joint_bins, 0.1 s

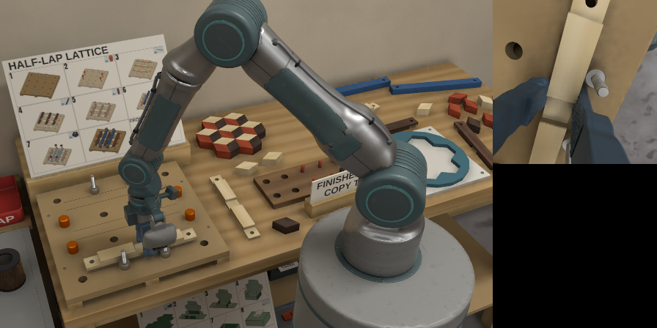R joints -51 44 112 0 24 -40, 349 389 55, 0 0 -100, -100 -1 0, 31. Torso joints 298. Base. Camera -657 631 1077, 72 -34 -60, -41 -91 2

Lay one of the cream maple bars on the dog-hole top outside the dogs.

128 129 128 128 127 128 0 128 128 128 128
